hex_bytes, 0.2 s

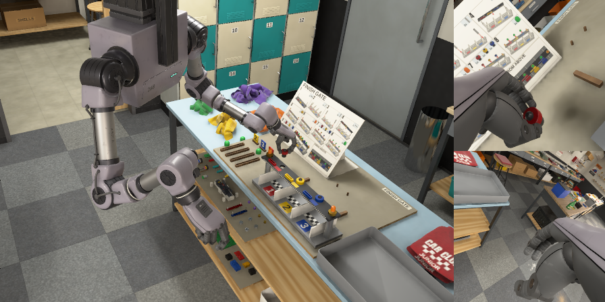R -7 879 852, 0 100 0, 86 0 -51, 43, tips 15 18 124, 23 76 125, 5 76 125, -11 40 65, -27 38 59. L 305 1102 1621, 0 100 0, -97 0 -25, 25, tips 15 -27 124, 22 -66 125, 5 -67 125, -12 -42 57, -28 -39 51. Base. Camera 1203, 2 57 82, 100 -4 0

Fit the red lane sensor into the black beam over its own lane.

8008008008008008008F18008008008008008008008008008008008008008008009CD8D468C7F97F57FFE5A7FF7D17ED7F38207F28008167FA7FE7F37F6800800800800800800
